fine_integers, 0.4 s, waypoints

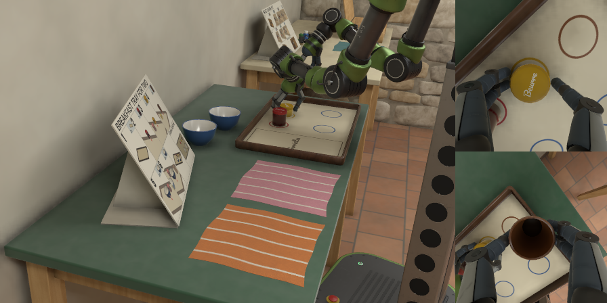R 543 -278 136, 24 -8 -97, -33 -94 0, 44, tips 0 -31 145, 12 30 146, -12 31 146. L 525 -109 32, 22 -13 -97, -50 -87 1, 66, tips 0 42 145, 12 -41 147, -12 -41 147. Base. Camera -333 1601 696, 50 -76 -41, -83 -56 4
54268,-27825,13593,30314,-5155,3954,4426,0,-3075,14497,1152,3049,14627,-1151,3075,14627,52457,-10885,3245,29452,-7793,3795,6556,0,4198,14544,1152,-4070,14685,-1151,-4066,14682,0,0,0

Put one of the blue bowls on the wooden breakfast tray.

55096,-23355,11867,30548,-4235,3959,2984,0,-1939,14200,1152,2121,14424,-1152,2104,14428,52795,-9584,9009,29589,-7417,3792,6629,0,4229,14545,1152,-4112,14687,-1151,-4108,14684,8,6,-3
